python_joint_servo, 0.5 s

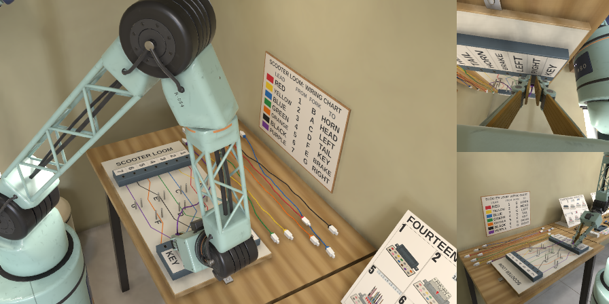R joints 49 36 135 37 58 7, 384 -146 73, 1 77 -64, -100 1 0, 12. Torso joints 17. Camera 28 -967 1029, 42 69 -59, 87 -49 4
arm.servo_j([0.858, 0.626, 2.353, 0.646, 1.009, 0.125])
arm.gripper.move(0.012)
torso.move(0.017)

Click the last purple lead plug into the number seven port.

arm.servo_j([0.863, 0.617, 2.347, 0.636, 1.022, 0.134])
arm.gripper.move(0.024)
